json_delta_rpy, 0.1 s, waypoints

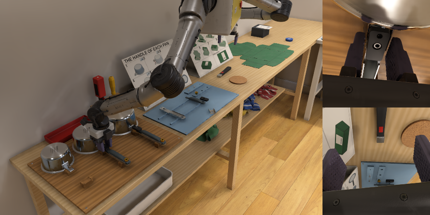R 29 -464 182, 1 14 -99, -100 6 0, 94. L 340 599 44, 0 0 -100, -34 -94 0, 31. Base. Camera -321 1497 865, 34 -79 -51, -93 -37 -4

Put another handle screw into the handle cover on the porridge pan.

{"right": {"position": {"x": -0.4, "y": 0.1, "z": -0.1}, "rotation": {"roll": 0.1, "pitch": 0.1, "yaw": -0.4}}, "left": {"position": {"x": 0.0, "y": 0.0, "z": 2.0}, "rotation": {"roll": 0.1, "pitch": 0.1, "yaw": 0.0}, "grip": 0.25}, "base": {"forward": 0.0, "left": 0.1, "turn_left": 0.0}}
